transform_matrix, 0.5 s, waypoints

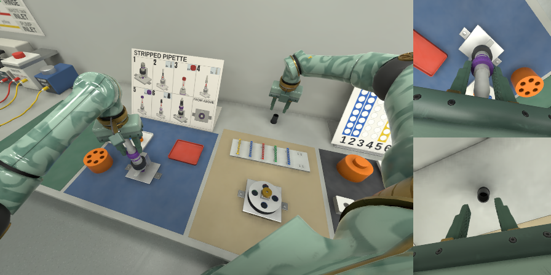R 514 -593 86, 9 -12 -99, -79 -61 0, 43. L 536 21 133, -1 0 -100, 28 96 0, 37. Base. Head -28 48. Camera 145 -38 546, 59 -31 -74, -47 -88 0
right matrix: 0.607 -0.790 0.089 0.514 -0.781 -0.613 -0.120 -0.593 0.149 0.003 -0.989 0.086; gripper: 0.043
left matrix: -0.961 0.276 -0.011 0.536 0.276 0.961 0.003 0.021 0.011 0.000 -1.000 0.133; gripper: 0.037
base: 0.000 0.000 0.000
head: -0.488 0.839

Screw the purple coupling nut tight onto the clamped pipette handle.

right matrix: 0.607 -0.790 0.089 0.514 -0.781 -0.613 -0.120 -0.593 0.149 0.004 -0.989 0.085
left matrix: -0.206 0.979 -0.003 0.537 0.979 0.206 -0.002 0.020 -0.002 -0.003 -1.000 0.133; gripper: 0.027
